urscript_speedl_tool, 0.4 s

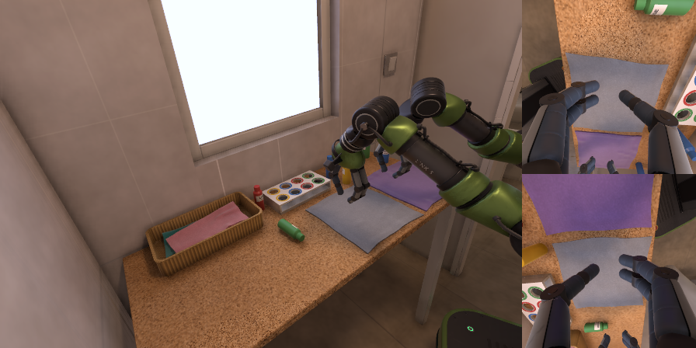R 353 393 695, -1 100 0, 53 0 -85, 27, tips 0 -22 146, 12 22 147, -12 22 147. L 187 393 594, 0 100 0, -52 0 85, 28, tips 0 23 146, 12 -22 147, -12 -22 147. Base. Camera 517, -6 45 89, 99 13 0

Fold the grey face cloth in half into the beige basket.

speedl(in_tool([-0.006, -0.001, 0.001, 0.00, 0.00, 0.00]), a=5) # right
rq_move(200) # right
set_thumb([0.000, 0.000, 0.000]) # right
set_index([0.000, 0.000, 0.000]) # right
set_middle([0.000, 0.000, 0.000]) # right
speedl(in_tool([0.006, 0.001, 0.003, 0.00, 0.00, 0.00]), a=5) # left
rq_move(198) # left
set_thumb([0.000, 0.000, 0.000]) # left
set_index([0.000, 0.000, 0.000]) # left
set_middle([0.000, 0.000, 0.000]) # left
set_base([0.002, 0.002, 0.000])
